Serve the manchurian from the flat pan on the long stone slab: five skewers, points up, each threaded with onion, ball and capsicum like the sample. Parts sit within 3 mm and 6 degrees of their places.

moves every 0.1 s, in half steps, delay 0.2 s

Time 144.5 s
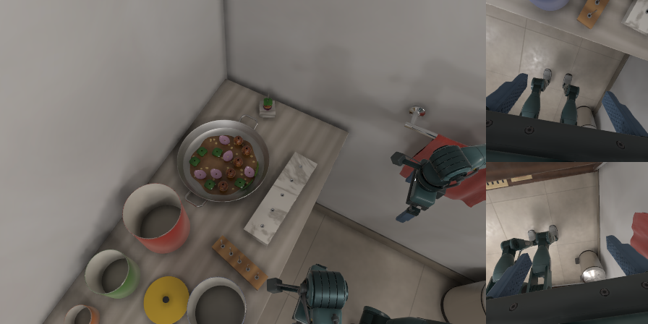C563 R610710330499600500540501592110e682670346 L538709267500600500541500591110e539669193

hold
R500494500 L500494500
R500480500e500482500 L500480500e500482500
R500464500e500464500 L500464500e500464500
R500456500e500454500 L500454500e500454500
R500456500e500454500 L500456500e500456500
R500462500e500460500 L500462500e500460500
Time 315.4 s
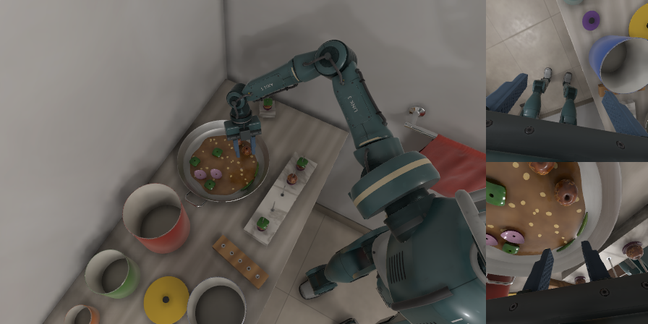C563 R497749384507590457599499514042e555655398 L508697231500600500458500591110e564657184

R447510521501538503500
R446510523502538501500
R446512523502538501500
R447510521502536501500
R453508519500534500500
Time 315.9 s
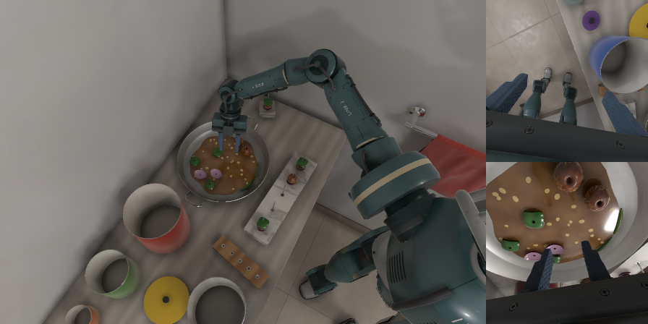C563 R485752389492590458598500482042e551661397 L508697231500600500458500591110e564657184

R463508515499528502500
R474506512501518503500
R486502506502510501500
R495500502
hold
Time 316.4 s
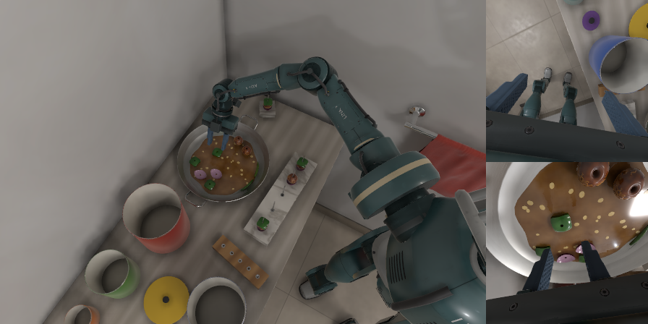C563 R476754393483590461592500461042e548666396 L508697231500600500458500591110e564657184

hold
R500508500
R500518500500498500500
R500532500
R501542503500498500500
R501548503500496500500
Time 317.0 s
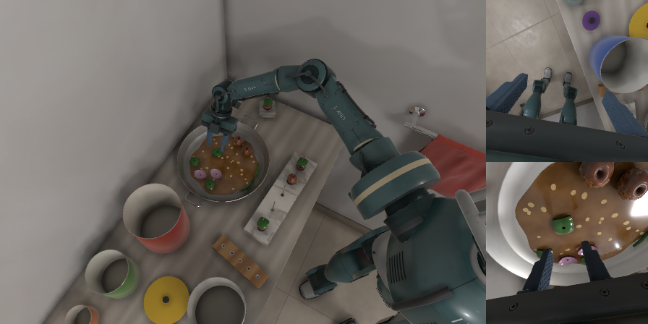C563 R476757393484590461592500461042e547668395 L508697231500600500458500591110e564657184

R499544502
R500530500
R500518500
R500508500
hold
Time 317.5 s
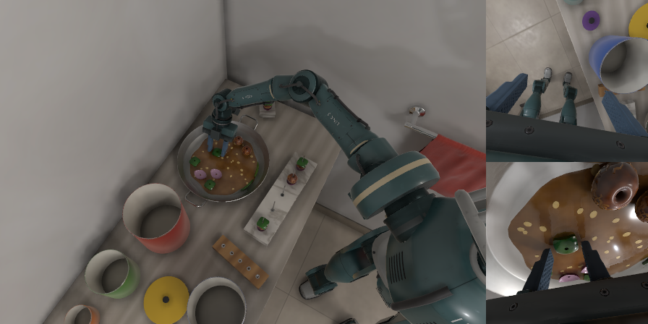C563 R476767393484590460593500463042e543675393 L508697231500600500458500591110e564657184

hold
R500500500502500501497
R500500500502500501496
hold
R500500500500500500497
hold
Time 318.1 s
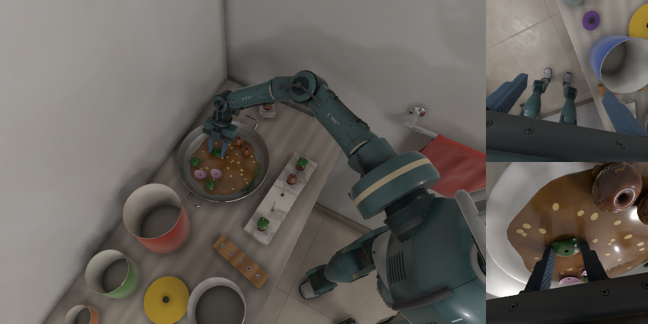C563 R476767393484591461593500463038e543675393 L508697231500600500458500591110e564657184

R500500500500500500497
hold
hold
R500500500500500500497
hold
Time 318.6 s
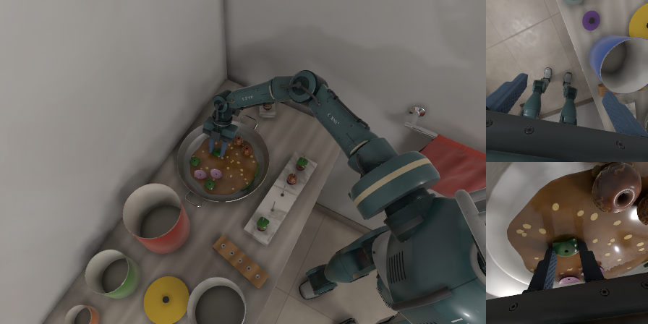C563 R476767393484591461593500463033e543675393 L508697231500600500458500591110e564657184

R500500500500500500496
R500500500500500500509
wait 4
R500490500
R500478500
R500460500498498499500
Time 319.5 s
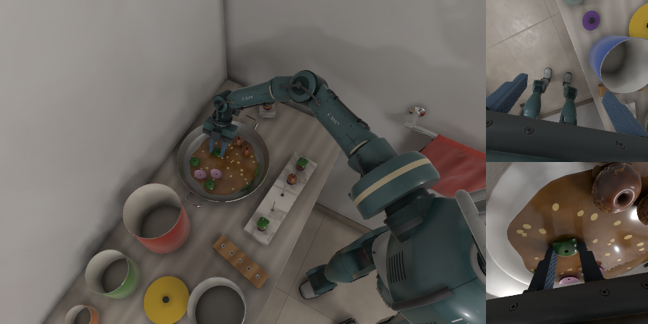C563 R476766393484591461593501463032e544674394 L508697231500600500458500591110e564657184

R504446497498496499500
R514446494500490500500
R525452490500484500500
R539464484498474499500
R548474479498466499500
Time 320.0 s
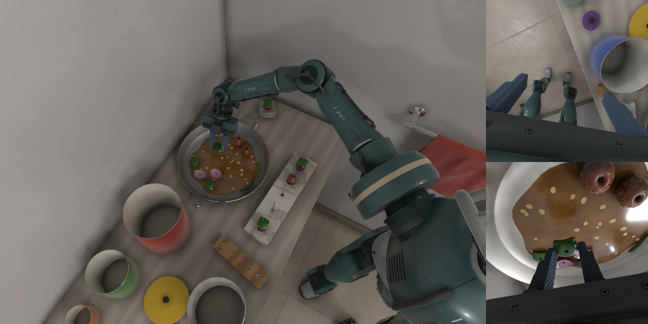C563 R480753391488591460596501472032e548665396 L508697231500600500458500591110e564657184

R554480477499464497500
R556482476499462497500
R558484477498462499500e526474506
R558484477498462499500
R556482476500462500500
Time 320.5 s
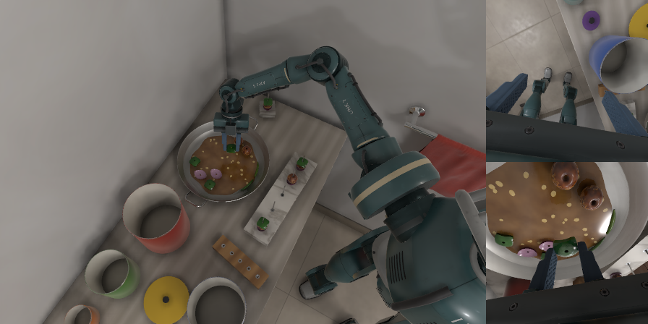C563 R494748385502590457600500506032e554656398 L508697231500600500458500591110e564657184

R555484478501460498500
R555484478499460497500
R557482479498462499500
R557482479498462499500
R555482478498462499500
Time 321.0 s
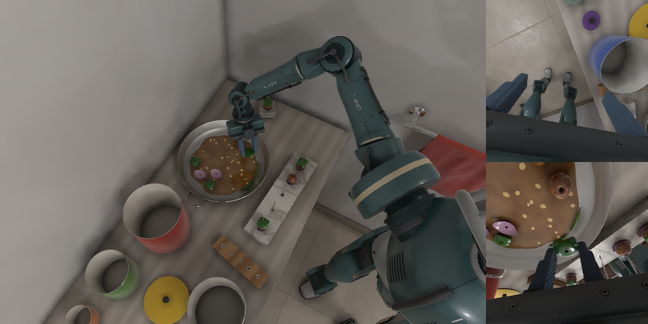C563 R508744380516591461592500539032e560649398 L508697231500600500458500591110e564657184

R555484478500462500500
R555482478501462498500
R554482480499462497500
R554484480498462499500
R549486482498464499500
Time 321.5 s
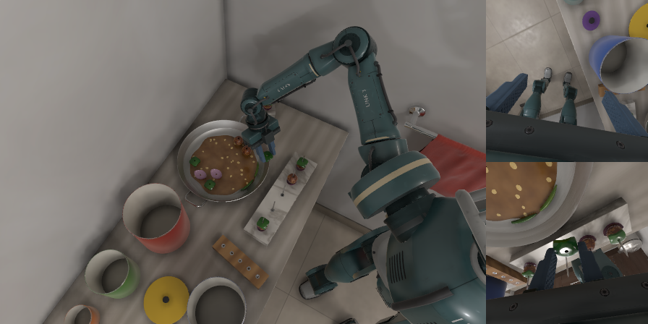C563 R523739375529591469573500569032e566642397 L508697231500600500458500591110e564657184

R544486484500468500500
R532488489500478500500
R521492493500486500500
hold
R503500499
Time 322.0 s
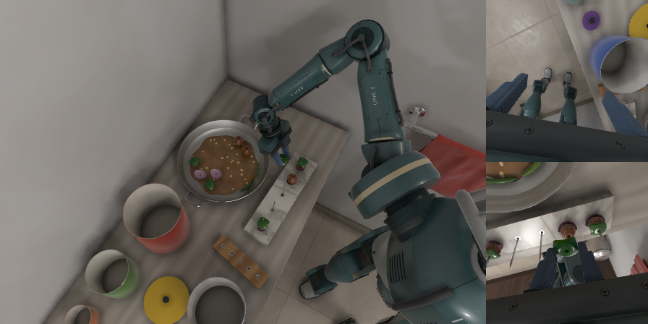C563 R534736371535591477553500585032e571637396 L508697231500600500458500591110e564657184

R500500500499500497500
hold
R500500500500500500500
hold
hold
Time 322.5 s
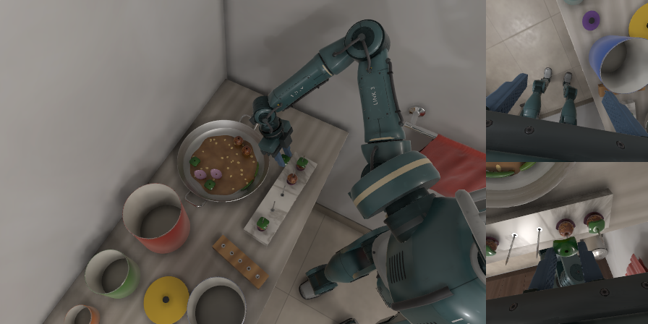C563 R534736371536590477552500585032e570637396 L508697231500600500458500591110e564657184

R504500495
R512502490
R523502485
R530504479
R533506478
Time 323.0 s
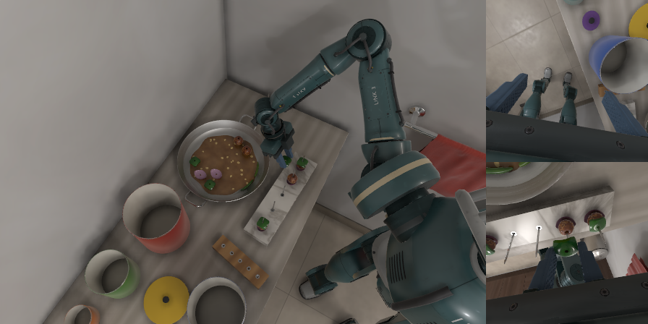C563 R536736369536590477553500585032e571636395 L508697231500600500458500591110e564657184

R530508479500502500500
R520512486
R511518492
R504526497
R503532499
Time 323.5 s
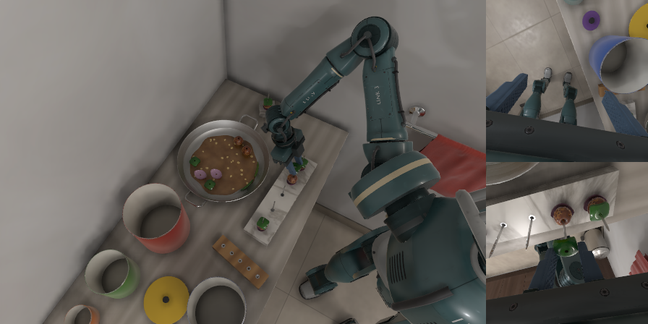C563 R543739365536591477553500585032e572634395 L508697231500600500458500591110e564657184

R501542498
R500548500
R500544500502500501500
R500536500
R501524498
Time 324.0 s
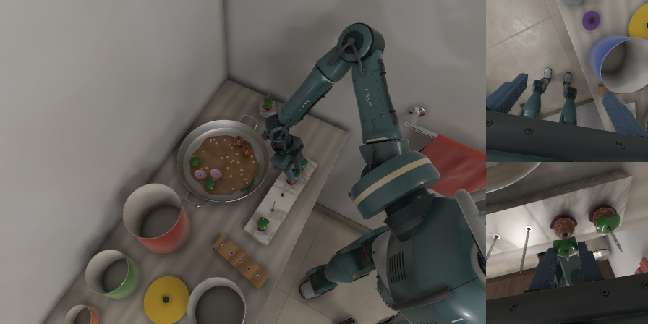C563 R543751365536591478553500585032e566640396 L508697231500600500458500591110e564657184

R500514500
hold
hold
hold
R501500498500500500510
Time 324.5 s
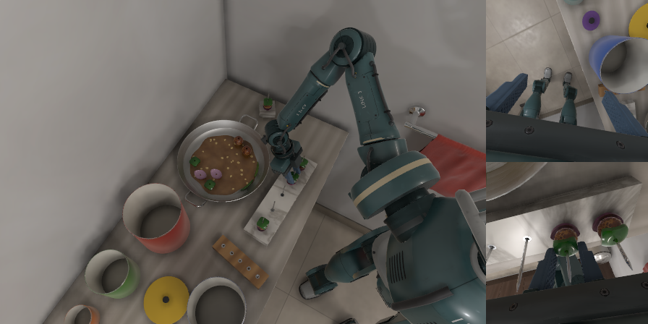C563 R543754364536591478553500585032e564643397 L508697231500600500458500591110e564657184

R500500500500500500506
R500500500
hold
hold
hold
hold
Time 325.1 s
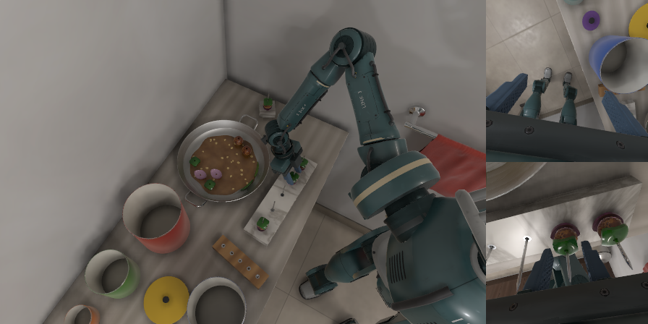C563 R543754364536591478553500585042e564643397 L508697231500600500458500591110e564657184

hold
R496496503
R491490505
R481482511
R470470521500498500500
R461464525500500500500
